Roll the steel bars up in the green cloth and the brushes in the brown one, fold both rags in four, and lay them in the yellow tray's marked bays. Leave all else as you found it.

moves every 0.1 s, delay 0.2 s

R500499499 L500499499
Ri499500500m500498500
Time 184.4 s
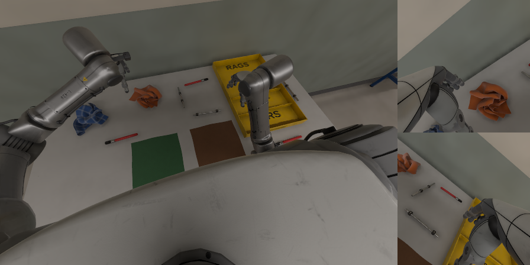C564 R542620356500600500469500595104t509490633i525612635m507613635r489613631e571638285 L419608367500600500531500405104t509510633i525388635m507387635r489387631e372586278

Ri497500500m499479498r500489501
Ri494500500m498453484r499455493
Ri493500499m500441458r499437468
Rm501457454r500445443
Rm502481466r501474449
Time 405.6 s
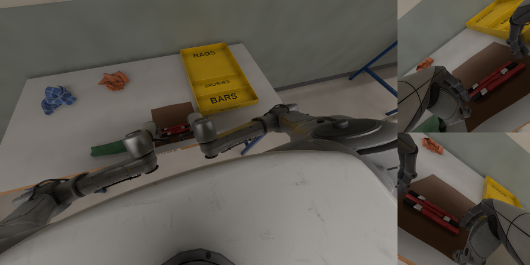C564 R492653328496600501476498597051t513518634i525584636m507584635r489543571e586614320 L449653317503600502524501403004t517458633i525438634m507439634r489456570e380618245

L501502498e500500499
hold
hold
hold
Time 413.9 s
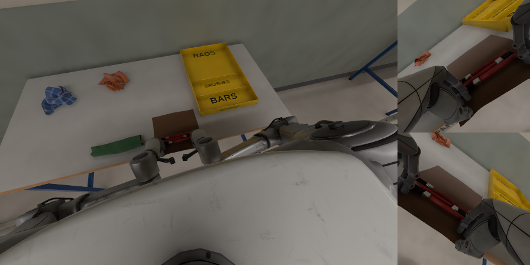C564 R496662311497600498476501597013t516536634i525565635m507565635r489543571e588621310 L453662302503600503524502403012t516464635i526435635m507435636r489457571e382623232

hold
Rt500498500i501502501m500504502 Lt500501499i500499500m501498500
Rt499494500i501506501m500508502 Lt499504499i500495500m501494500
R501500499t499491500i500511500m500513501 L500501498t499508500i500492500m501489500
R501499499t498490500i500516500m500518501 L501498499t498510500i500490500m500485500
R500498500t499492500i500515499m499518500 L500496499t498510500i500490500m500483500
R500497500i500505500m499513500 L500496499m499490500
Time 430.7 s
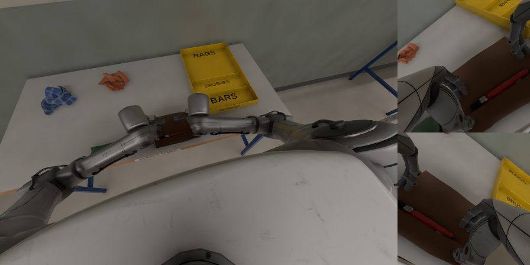C564 R490651334503597475476525594047t513519634i525582636m507582636r489543571e580620315 L447651323510597477524475406046t513480634i525418635m507418635r489457571e381615255

R497496512507500502500 L497496512507500502500
R498496513508500502500 L497496513508500502500
R498497513508500502500 L497497513508500502500
R497498513507500502500 L497497512507500501500
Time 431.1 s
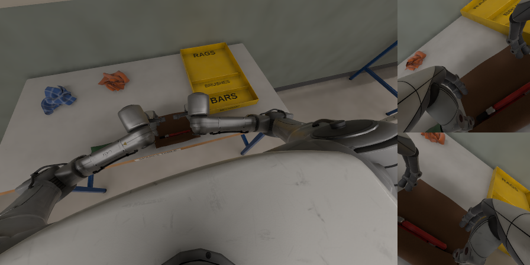C564 R489649339500599485475514596047t513519634i525583636m507583636r489543571e581619317 L446649329507599487525486404047t513481634i525418635m507418635r489457571e381614256

R497499513506500501500 L497499512506500501500
R497501513505500501500 L496501513505500501500
R496503513504500501500 L497503513504500501500
R497504513504500501500e500496504 L497504513504500501500
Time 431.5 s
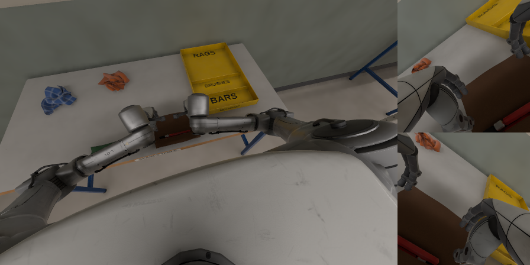C564 R487649346498600494475506597048t513519634i525583636m507583636r489543571e581619318 L445649335505600495525494403047t513481634i525418635m507418635r489457571e381614256

R497504512503500501500e500496504 L498505512503500501500
R498504511503500501500e500498503 L497504511503500501500
R498504507e499499501 L498503508
R499502505 L498502505502500500500
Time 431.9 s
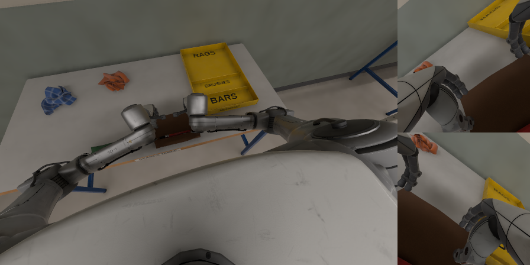C564 R486651351497600498475501597048t513519634i525583636m507583636r489543571e580617319 L443651340503600499525498403047t513481634i525418635m507418635r489457571e382614257

R499500502
hold
hold
hold
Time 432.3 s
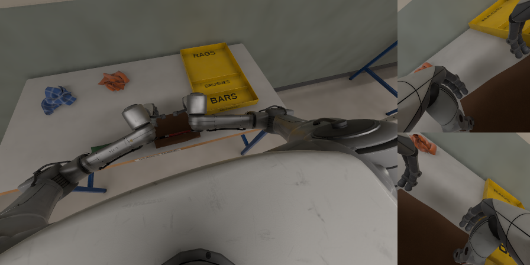C564 R485652353497600499475500597048t513519634i525583636m507583636r489543571e580617319 L443652342503600501525500403047t513481634i525418635m507418635r489457571e382614257

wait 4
R501501500 L501502500
R501504501 L501505502
R501508502 L501508503
R501510503 L501510503
R501511503 L501511503
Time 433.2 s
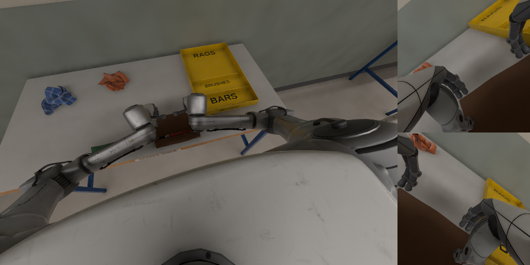C564 R486654354497600499475501597048t513519634i525583636m507583636r489543571e581618319 L443654343503600501525500403047t513481634i525418635m507418635r489457571e383615257

R501511503 L501511502
R500510502 L501510501
R500509501 L501509501e501500501
R500508500 L500507500
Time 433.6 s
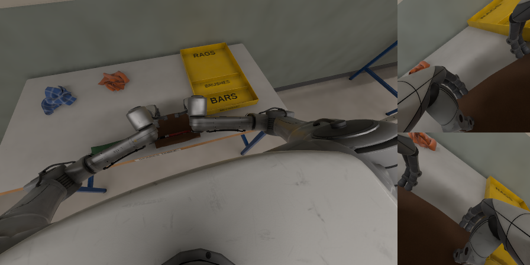C564 R486659355497600499475501597048t513519634i525583636m507583636r489543571e581619317 L443659344503600501525500403047t513481634i525418635m507418635r489457571e384616257

R501507499 L499506500
R501505499 L500506499
R500503499 L501504499
hold
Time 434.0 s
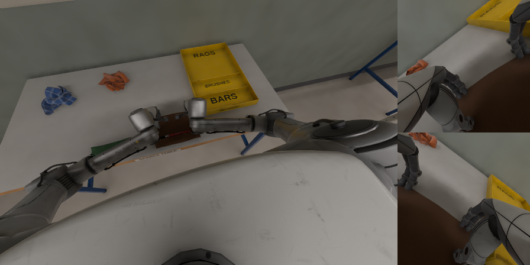C564 R486662355497600499475500597047t513519634i525583636m507582635r489543571e581619316 L443662345503600501525500403047t513481634i525418635m507418635r489457571e384617257

hold
R501502498t501504500i500497500m500499500 L501502498t500498500i500501500m500501500
R501502497t501507500i500494500m500495500 L501502497t501495500i500504500m500504500
R501502496 L501502496
R501502497i500494500 L501502496t501496500i500504500m500504500
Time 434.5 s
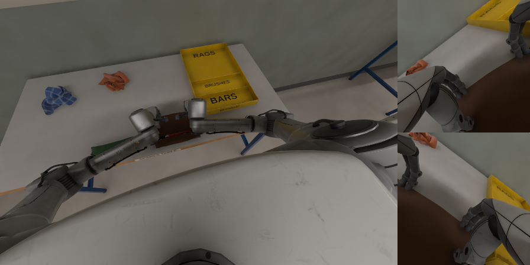C564 R486662356497600499475500597046t514520634i525581636m506582635r489543571e581620316 L443662345503600501525500403046t514480634i525418635m507418635r489457571e384617257

R501502497t501505500i500494500m500496500 L501502496t501496500i500504500m500504500
R502502497i500494500m500496501 L501502497t501496500m500504500
R502502496t501504500i500493499m500496500 L501502497i500504500m500504500
R501502496500501500500t501505500i500493499m500495500e501500501 L501502496t501497500i500504500m500504500
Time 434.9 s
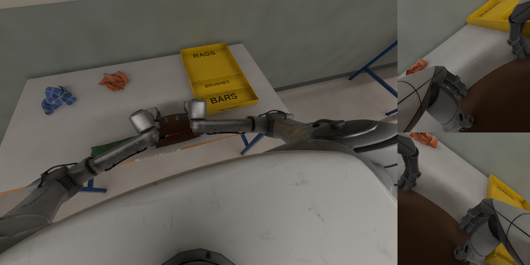C564 R486662355497600499475500597034t514525634i525574636m506576635r489543571e581620316 L443662344503600501524500403036t514475634i525423635m507423635r489457571e384617256

R501502496i500494500m500495500 L501502496t501497500m500504500
R501502497500500500500t501504500i500496500 L502502496t500497500i500504500
R501502497t501504500i500496500m500496500 Lm500504501
R501502496t501504500i500495500m500496500 L501502496t500498501i500503501m500504501
